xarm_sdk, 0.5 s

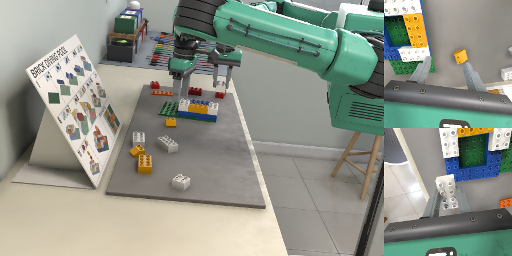R 480 -190 108, 0 0 -100, 98 19 0, 30. L 572 -8 102, 0 0 -100, 9 100 0, 64. Base. Camera 240 1287 523, 20 -91 -37, -96 -25 10
right.set_servo_cartesian([479.5, -190.4, 108.3, -179.8, 0.2, 101.1])
right.set_gripper_position(235)
left.set_servo_cartesian([571.9, -8.0, 102.2, -180.0, 0.2, 174.7])
left.set_gripper_position(495)
base.move(0.0, 0.0, 0.0)

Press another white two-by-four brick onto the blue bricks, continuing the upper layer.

right.set_servo_cartesian([491.1, -165.0, 88.6, -179.9, 0.1, 99.3])
right.set_gripper_position(0)
left.set_servo_cartesian([565.3, 138.5, 89.2, -180.0, 0.0, 147.0])
left.set_gripper_position(359)
base.move(0.1, 0.1, -0.1)
